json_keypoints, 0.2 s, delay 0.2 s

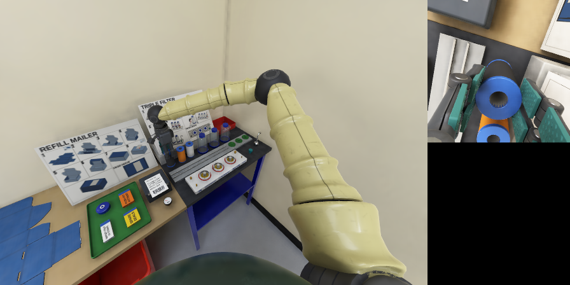R 761 56 927, 0 0 -100, 93 37 0, 44. Base. Head -16 39. Camera 132 -24 1465, 75 -22 -63, -28 -96 0
{"arm": {"points": [760.8, 55.5, 1046.8, 731.3, 43.8, 926.7, 791.1, 67.4, 926.9]}, "base": [0.0, 0.0, 0.000], "head": [-0.286, 0.679]}

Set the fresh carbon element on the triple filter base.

{"arm": {"points": [729.3, -24.5, 1074.2, 703.1, -34.8, 954.2, 755.7, -14.0, 954.2]}}
